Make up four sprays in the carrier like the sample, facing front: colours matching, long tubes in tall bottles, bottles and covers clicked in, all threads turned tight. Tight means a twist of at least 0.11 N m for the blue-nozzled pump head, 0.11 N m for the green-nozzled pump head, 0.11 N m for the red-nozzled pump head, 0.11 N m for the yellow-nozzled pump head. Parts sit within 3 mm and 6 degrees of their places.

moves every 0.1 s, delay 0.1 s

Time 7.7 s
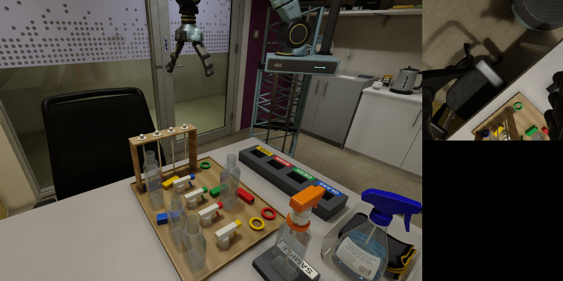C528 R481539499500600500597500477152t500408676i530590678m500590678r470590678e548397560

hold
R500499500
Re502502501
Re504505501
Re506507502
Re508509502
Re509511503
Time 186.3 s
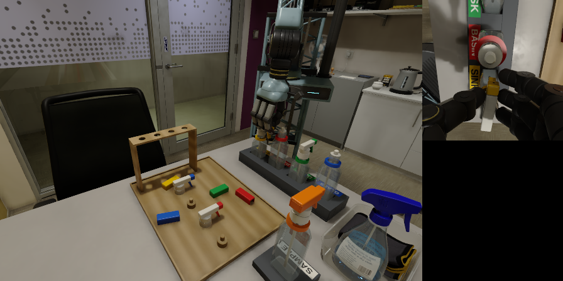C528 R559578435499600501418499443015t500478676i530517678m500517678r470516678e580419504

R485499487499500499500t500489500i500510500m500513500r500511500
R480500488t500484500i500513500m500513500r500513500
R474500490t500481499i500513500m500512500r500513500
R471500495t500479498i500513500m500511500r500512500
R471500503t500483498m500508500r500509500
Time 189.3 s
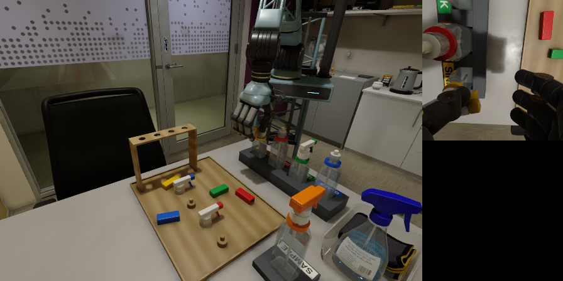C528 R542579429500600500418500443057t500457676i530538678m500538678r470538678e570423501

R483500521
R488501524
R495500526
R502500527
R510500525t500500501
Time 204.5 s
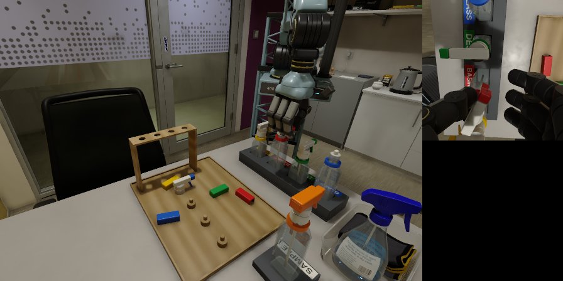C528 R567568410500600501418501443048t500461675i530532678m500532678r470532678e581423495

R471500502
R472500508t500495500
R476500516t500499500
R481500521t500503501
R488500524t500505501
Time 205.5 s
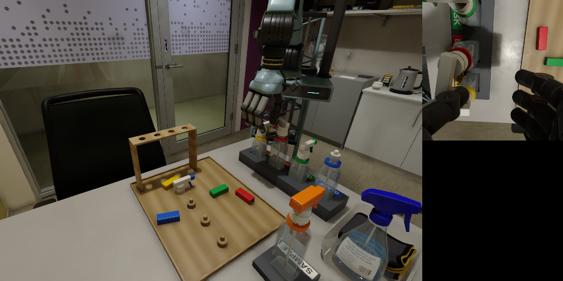C528 R553569426500600500418500443057t500457676i530538678m500538678r470539678e580418506

R526500509
R527500502t500501500
R526500494
R524500488e503502494
R519501482
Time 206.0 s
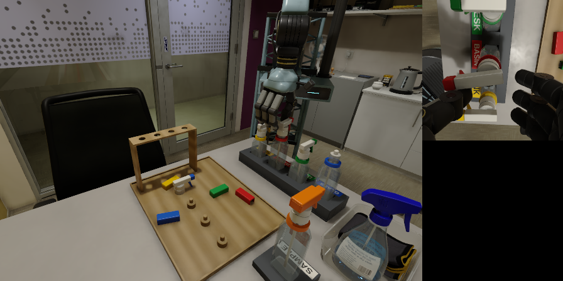C528 R566568428500600500418500443055t500460676i530538678m500538678r470539678e585417507

R514501477t500499500
R508500474
R501500473
R492500475t500499500
R486501477
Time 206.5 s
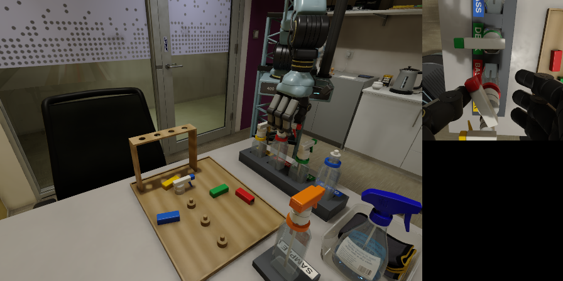C528 R571569416500600500418500443056t500459676i530538678m500538678r470539678e583421498

R481500481
R477500486
R474500493
R473501500t500500499
R475500508
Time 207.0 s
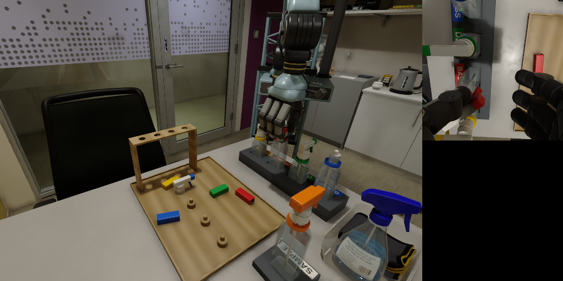C528 R560569408500600500418500443056t500458676i530538678m500538678r470539678e578424494

R477500515
R482500520
R487500524
R494500526
R501500528
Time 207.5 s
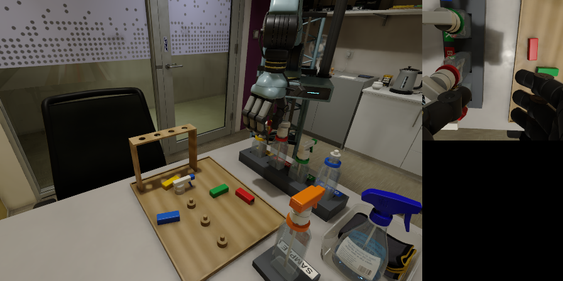C528 R550569417500600500418500443056t500458675i530538678m500538678r470539678e576421500

R509500525
R515500523t500499501
R521500517
R524500512
R523500505
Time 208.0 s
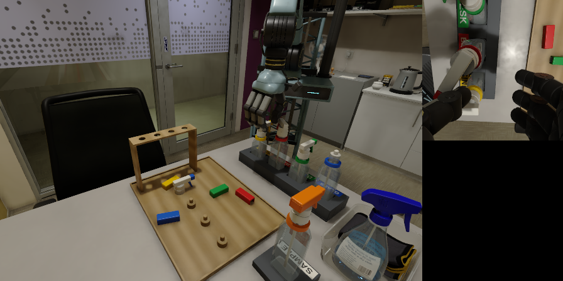C528 R557569429500600500418500443056t500458676i530538678m500538678r470539678e581417507

R520500501
R516500497
R512500496
R508500496
R506500497
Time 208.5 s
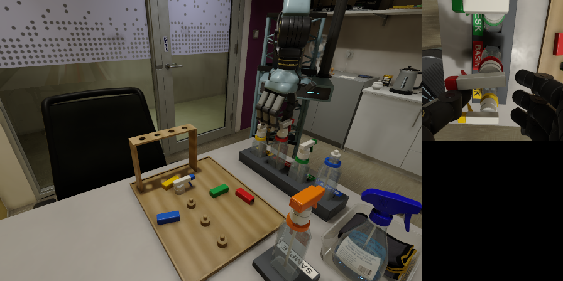C528 R565569429500600500418500443056t500459676i530538678m500538678r470539678e584417507

Rt500499500
hold
hold
R499488503
R494478507500499500500t500497500
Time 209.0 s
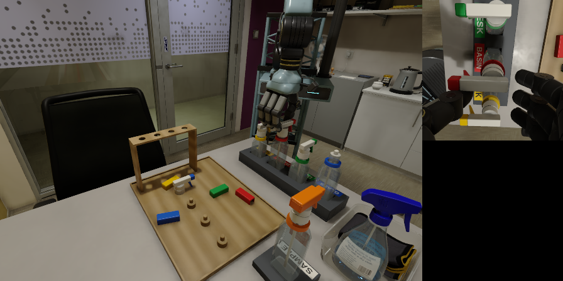C528 R566569429500600500418500443055t500460676i530538678m500538678r470539678e585416508

R483481504501494500500
R472495496502487499500t500502500i500498500m500499500r500499500
R460510486503479499500t500506500i500495500m500495500r500495500e469514482
R451518482503473499500t500510500i500491500m500492500r500492500
R446523479503470500500t500512500i500489500m500489500r500489500
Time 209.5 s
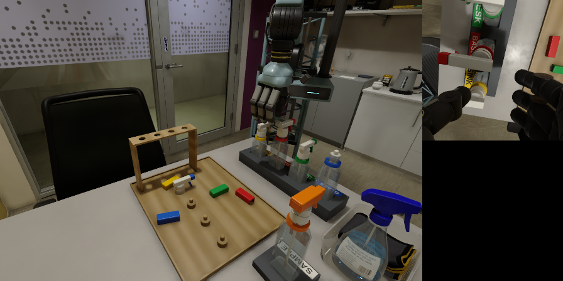C528 R553565426500600503433503425052t500460676i530536678m500536678r470537678e574420505

R447525477503470500500t500504499i500498500m500499500r500499500
R449526477503470501500t500512497i500494499m500494499r500494499
R448526478503470502500t500502500i500498500m500499500r500499500
R448526478503470502500t500502500i500499500m500499500r500499500
R449526477503470502500t500510498i500494499m500495499r500495499
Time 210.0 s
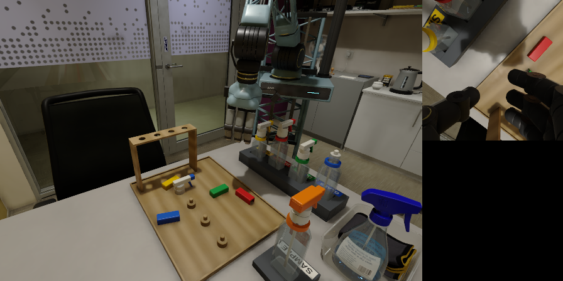C528 R525579414497600509482509402033t500471675i530527678m500528677r470529677e554436490

R449526477502469503500t500500501i500499501m500500501r500500501
R449527477502469503500t500501500i500499500m500499500r500499500
R449526478501470503500t500496502r500500501
R450526478501470504500t500497501i500501500
R457522481500474504500
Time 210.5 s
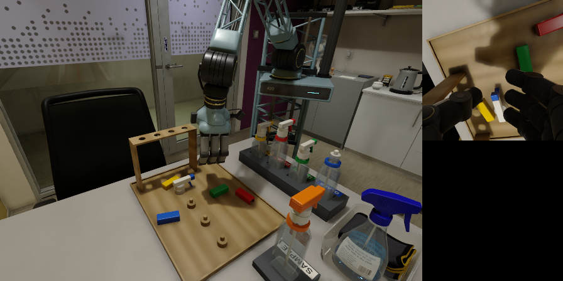C528 R498593402488599510536514408031t500473675i530526678m500527678r470527678e537456480

R467517484500479503500t500499500
R481509491500488503500
R493503497499496502500
hold
hold
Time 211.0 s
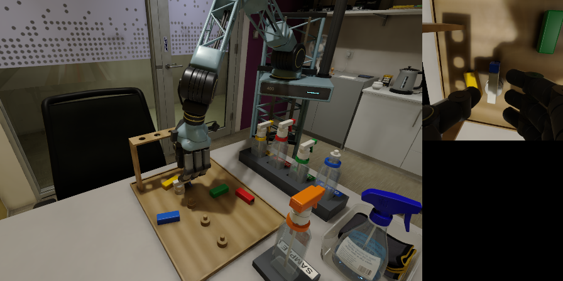C528 R486599397482598507558516420032t500471676i530526678m500527678r470527678e533462478

R498514501
R496527502500501500500
R496528502e491517494
R497519502
R499508501
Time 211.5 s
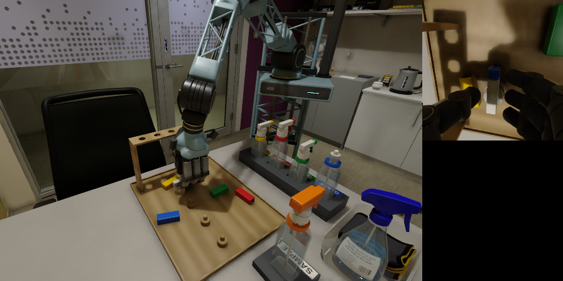C528 R484608397483598507557516419032t500471676i530526678m500527678r470527678e530468476

hold
hold
Rt500502500i500498500m500499501r500498500
R500500500t500505500i500495500m500496500r500495500
Rr500495500
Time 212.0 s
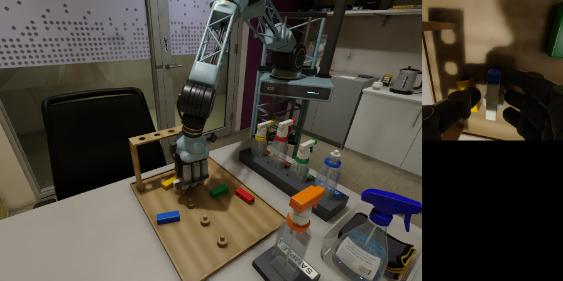C528 R484610397482598507557516419031t500472676i530526678m500527678r470526678e530468476

Rt500505500i500495500m500495500r500495500
Rt500505500i500495500m500495500r500495500
Rt500505500i500495500r500495500
Rt500505500i500495500m500495500r500495500
Rt500505500i500495500m500495500r500495500
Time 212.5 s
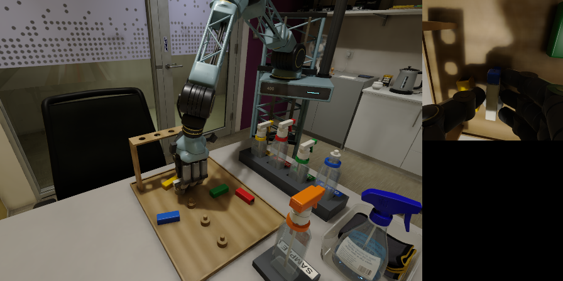C528 R484610397482598507557516419017t500479676i530518678m500520678r470519678e530468476

Rt500499500i500499500m500495500r500499500
Rt500499500m500495500
Rt500506498i500497499m500498499r500496498
Rt500517494i500491497m500494498r500491497
Rt500526488i500487495m500490495r500486495
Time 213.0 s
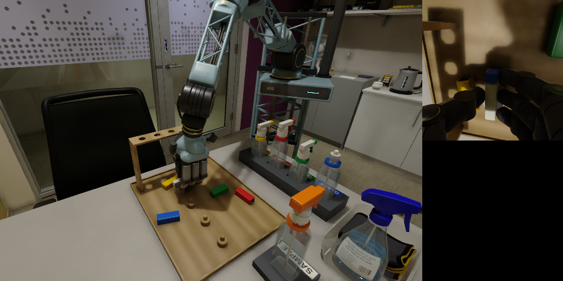C528 R484610397482598507557516419013t500479676i530516678m500516678r470517678e530468476

Rt500527487i500485494m500488495r500484494
Rm500487494r500483493
Rr500482493
hold
Rm500486495
hold
R499497501
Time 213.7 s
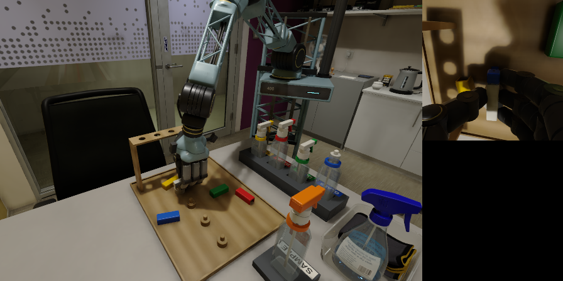C528 R484610397483598507557515419010t500483675i530516678m500516678r470518679e530468476

R499482501
R500466501
R505460501
R515465499t500523490i500484494m500485494
R532468495501498500500
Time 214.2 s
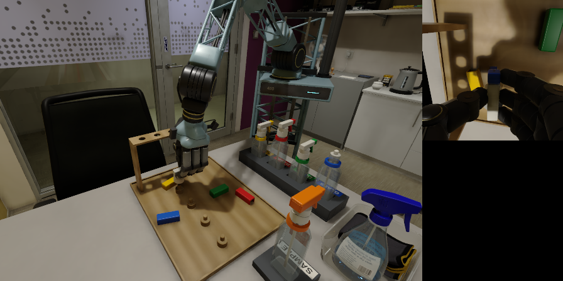C528 R487595397482598507557516419010t500484675i530516678m500517678r470518679e534459480

R547466493501496500500
R556466492500495500500
R559469492500495500500e528472506
R560471492501495500500e528476505
R562472491501495500500e529478504
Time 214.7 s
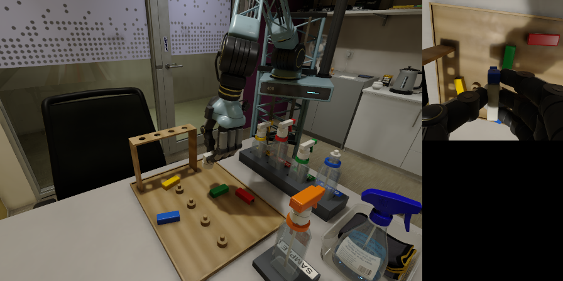C528 R515578394481598505563516424010t500483675i530516678m500517678r470518679e549444483

R563474491501495499500
R564476491500495499500
R564479491500495499500
R565481491501495500500
R565482491501495500500
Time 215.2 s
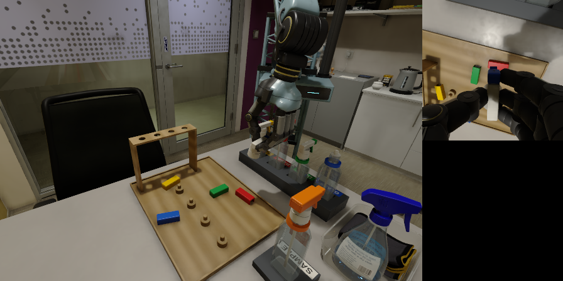C528 R549566390481598504570516431010t500483675i530516678m500517678r470518679e565435484

R565484491500494499500
R566486492500494499500
R566487491500495500500e522496494
R566488490500495500500
R564489491500495499500t500522490i500484493r500482492
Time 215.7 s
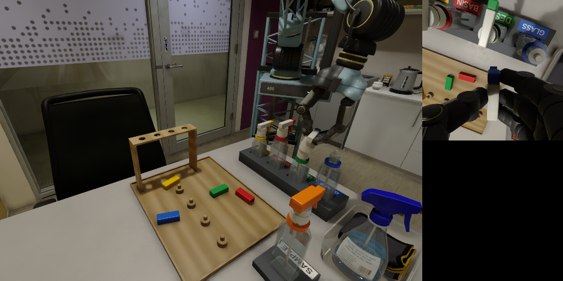C528 R584559385480598502577516438010t500483675i530516678m500517678r470518679e578432482

R557491492500495499500
R546493494501496500500
R526497497
R508499499500499499500
hold
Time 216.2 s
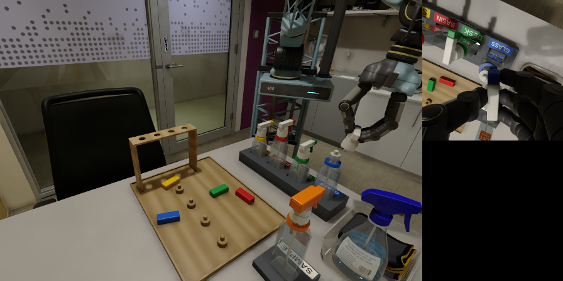C528 R604556383480598501580517443010t500483675i530516678m500517678r470518679e586432479

hold
hold
hold
R488503510500502489500e489495512
R478507518501503479500e477492520
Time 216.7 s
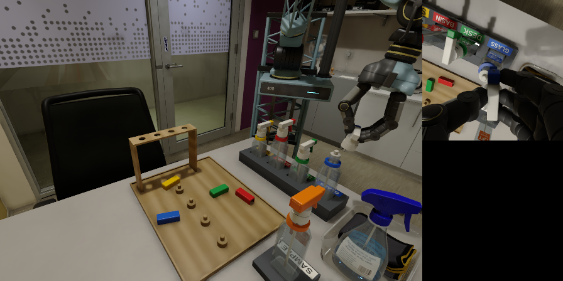C528 R603557384486599502581512442010t500483675i530516678m500517678r470518679e584431481

R476509512505503478500e471504505
R487511499510502484500
R495513491511501490500
R496511494508500494500t500521491m500485493r500481492
R498507499
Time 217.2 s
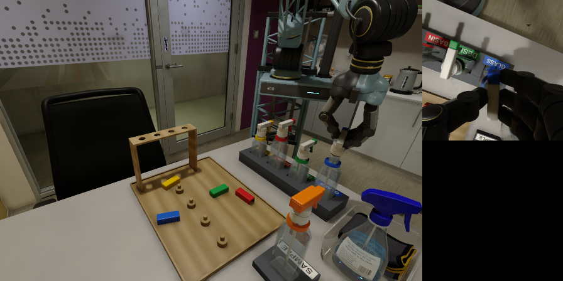C528 R596562386512598515580500440010t500483675i530516678m500517678r470518679e572438476

R501506500
R502503502
R502501504
R504501507494500505500
R507503510487500510500
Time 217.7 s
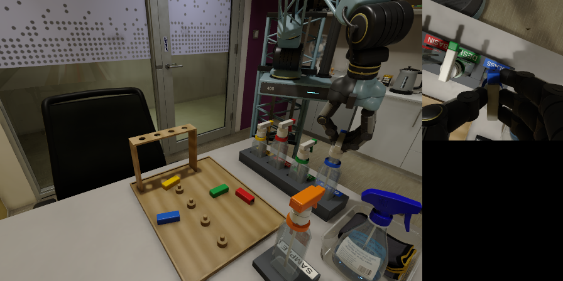C528 R596564387510599513580500440010t500483675i530516678m500516678r470517679e573437477

R508503511484500512500
R506504509485500511500
R504502506490500507500
hold
hold
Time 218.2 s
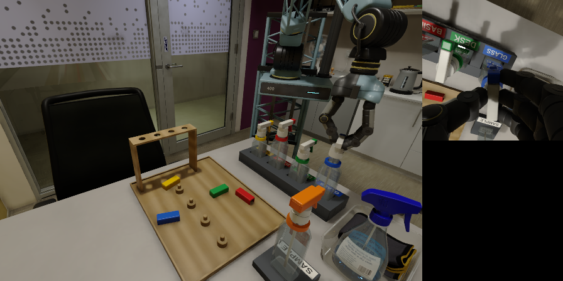C528 R599565390495600491580499440010t500483675i530516678m500516678r470517679e584427487

hold
hold
hold
R500503501
R500506500
R500506500
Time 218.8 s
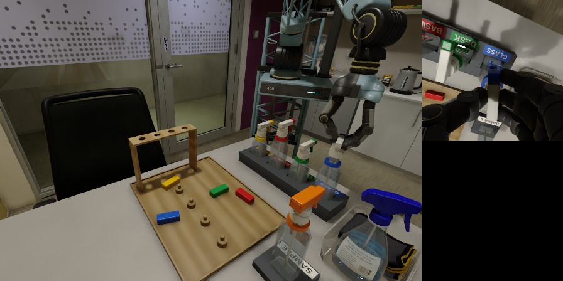C528 R599566390495600492580499440010t500483675i530516678m500516678r470517679e584427486

R500504501
R500501501
R501501501500501500500
R501501501500507500500
R502500500500514500500
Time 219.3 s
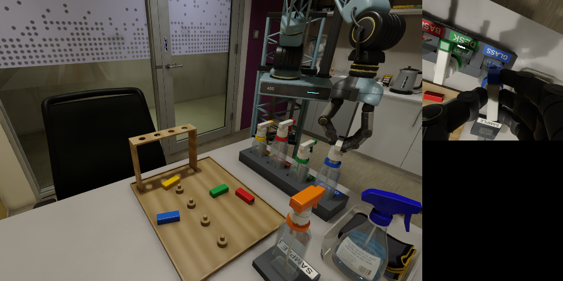C528 R599567389495600492579499439010t500483675i530515678m500516678r470517679e584428485

R503500498500522501500
R504501497500530501500
R504501496500538500500t500520492r500480491
R504501495500544500500
R503501493501547500500
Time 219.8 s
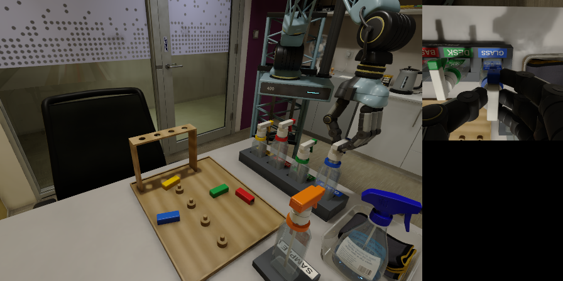C528 R600567388492600495539499408010t500483675i530515678m500516678r470517679e593429482

R502501493501547500500
R500501493500547500500
R499501494500547501500
R498501494500547501500
R497501494500546500500
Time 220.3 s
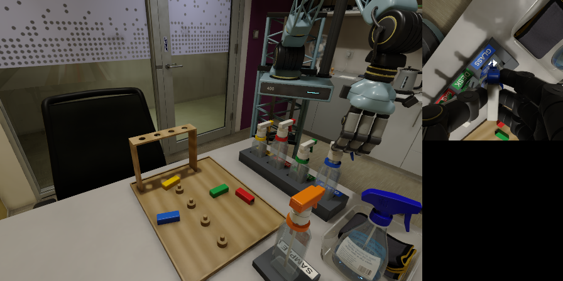C528 R600567384491600503457499410010t500483675i530515678m500516678r470518679e602432476

R497500496500540500500e506507491
R497501497501532500500
R499500499501518500500
R500500500500507500500
hold
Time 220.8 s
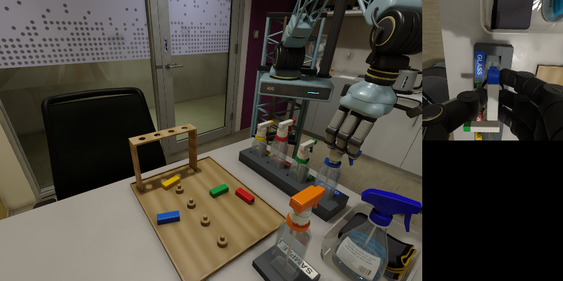C528 R599567382494600507417499444010t500483675i530515678m500516678r470517679e604435473

hold
R502500501t500515494i500488495m500489495r500485493
R502500500t500505498i500496499m500496499r500495498
R503500496498500499500t500499500i500501500m500501500r500501500
R503501491496499497500
R504501487495498496500t500499500i500501500m500501500r500501500
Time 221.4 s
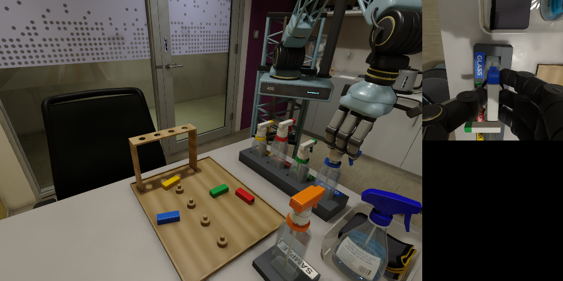C528 R599567381495600505417499445013t500481676i530516678m500517678r470518679e603434474

R502502487495499496500i500501500r500501500
R497502487t500498500i500503500m500503500r500504501
R490501488t500493500i500507500m500507500r500508500
R484500487t500488500i500510500m500511500r500509500
R480500487t500484499i500512500m500512500r500510499
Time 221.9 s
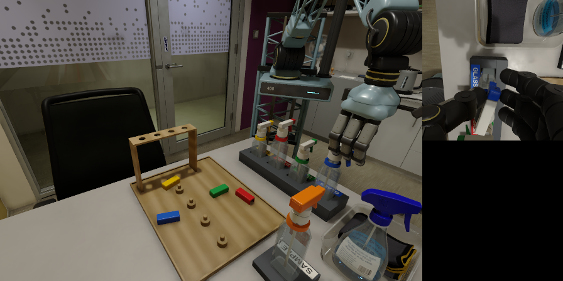C528 R598568374499600500417500444022t500477676i530521678m500522678r470523679e600437471

R474500491t500481499i500512500m500512500r500511499
R471500496t500480498i500512500m500512500r500511499
R471500502t500484499i500509500m500508500
R473500509t500489499r500505500
R477500516
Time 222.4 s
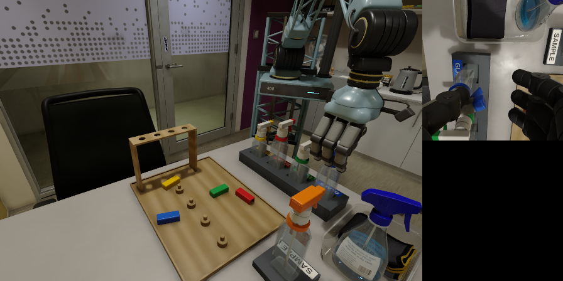C528 R584568371500600500417500444062t500453675i530537678m500538678r470537678e594438470

R481499521t500498500
R488500524t500502501
R495500526t500504501
R504500525t500505501
R512500524t500505501
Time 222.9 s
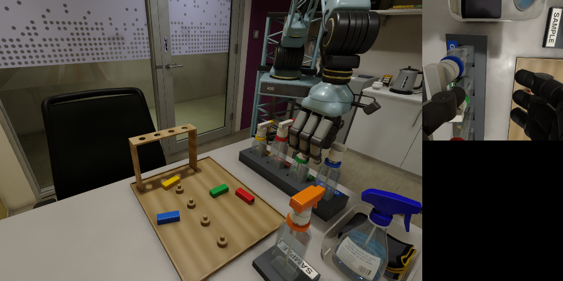C528 R577568383500600500417500444063t500452675i530538678m500539678r470538678e592432478

R519500520t500505501
R522500515t500505501
R525500508
R527500501t500503500
R526500494
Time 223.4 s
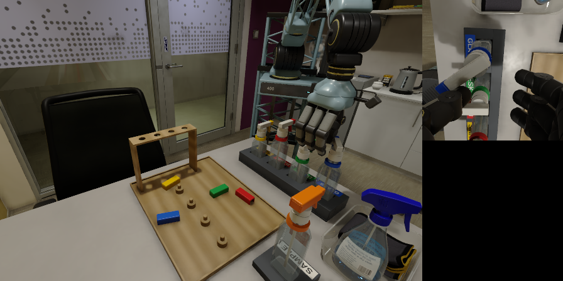C528 R588568390500600500417499444056t500459676i530538678m500539678r470538678e597428482

R524500488
R519501481
R514501476
R506501474
R500500473
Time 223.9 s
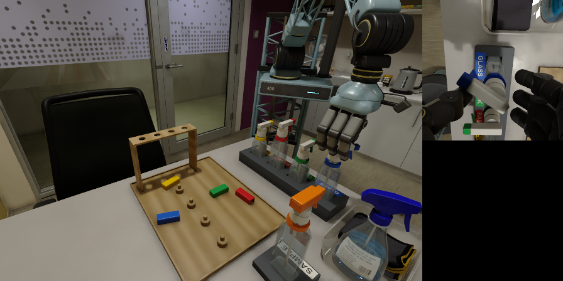C528 R598569382499600500417500444055t500460676i530538678m500539678r470538678e601433475

R493500475t500499500
R486500477
R480500482
R476500487
R473500494
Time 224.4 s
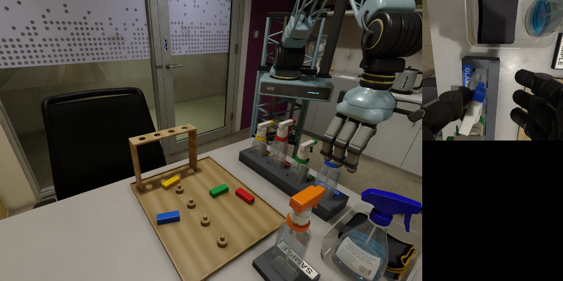C528 R592569370500600500417500444056t500459676i530538678m500539678r470538678e598439468

R473500501
R474501509
R478500515
R482500521
R488499524
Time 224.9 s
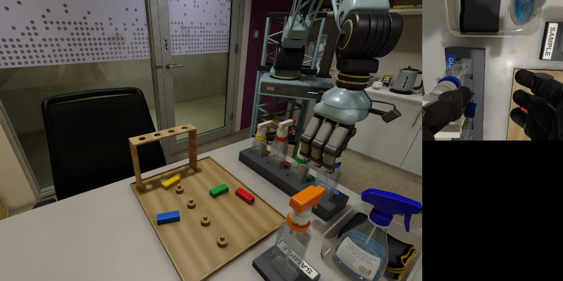C528 R579569373500600500417500444056t500459676i530538678m500539678r470538678e592437471

R495500527
R502500527
R509500525
R516500522
R521501517
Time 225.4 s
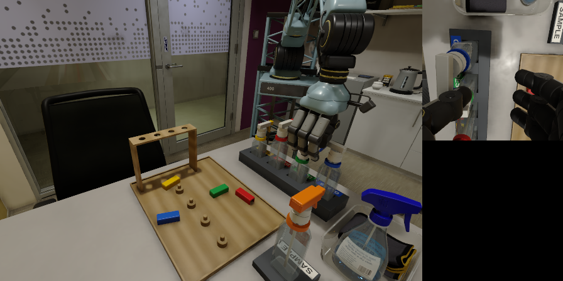C528 R579569386500600500417499444056t500459676i530538678m500539678r470538678e594430480

R524500511
R523500505
R520500500
R516500498e502501499
R512500496e500501498
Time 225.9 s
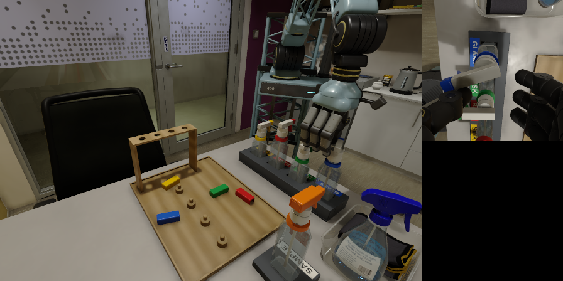C528 R590569390499600500417499444056t500459676i530538678m500539678r470538678e598429481

R507500497e501501498
R506500497t500499500
hold
hold
R502499499t500497500
